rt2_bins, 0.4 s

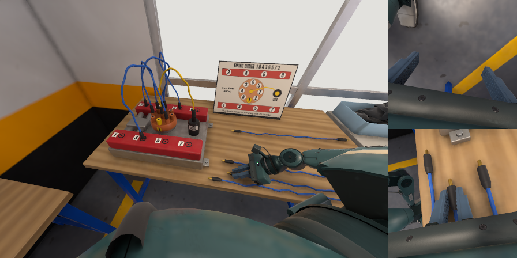R 299 -285 816, 37 60 -71, 86 -51 1, 14. L 54 376 425, -1 -2 -100, 1 100 -2, 110. Base. Head -20 43. Camera 107 -28 1319, 69 -25 -68, -34 -94 0

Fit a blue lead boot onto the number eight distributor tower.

0 148 137 170 108 118 155 254 128 128 128 128 128 128 0 128 128 128 128 128
